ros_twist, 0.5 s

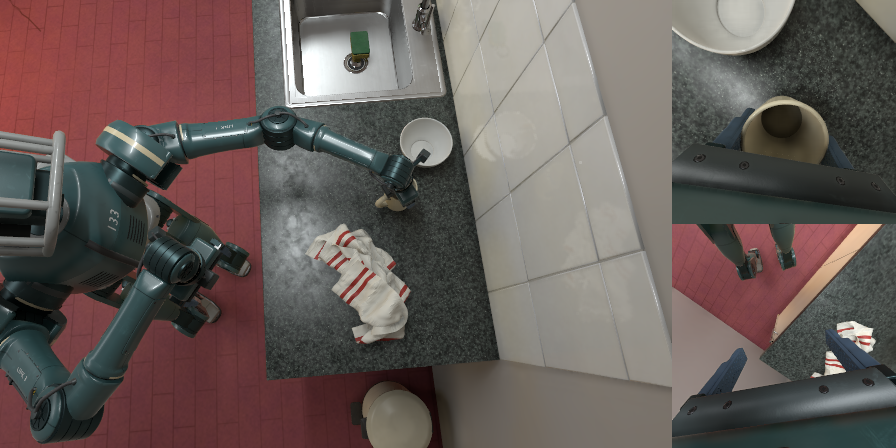R 347 67 286, 0 0 -100, 0 100 0, 110. L 591 523 70, 10 19 -98, 87 -50 0, 79. Camera 641 109 1153, -14 22 -97, 86 52 -1

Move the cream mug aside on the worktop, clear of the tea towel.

right_twist: {linear: {x: 0.000, y: 0.000, z: 0.000}, angular: {x: 0.00, y: 0.00, z: 0.00}}
right_gripper: {position: 0.110}
left_twist: {linear: {x: 0.022, y: 0.002, z: -0.033}, angular: {x: -0.01, y: 0.01, z: 0.00}}
left_gripper: {position: 0.069}
